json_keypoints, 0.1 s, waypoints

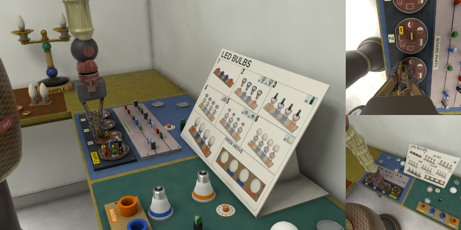R 340 258 823, 0 0 -100, 89 45 0, 8. Base. Camera 735 -704 1286, -13 91 -39, 99 11 -6
{"arm": {"points": [339.6, 258.4, 942.9, 327.0, 252.1, 822.9, 352.2, 264.8, 822.9]}, "base": [0.0, 0.0, 0.000]}

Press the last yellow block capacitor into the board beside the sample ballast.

{"arm": {"points": [339.5, 258.3, 940.3, 322.4, 249.6, 820.3, 356.7, 266.9, 820.3]}, "base": [-0.4, 0.3, 0.001]}
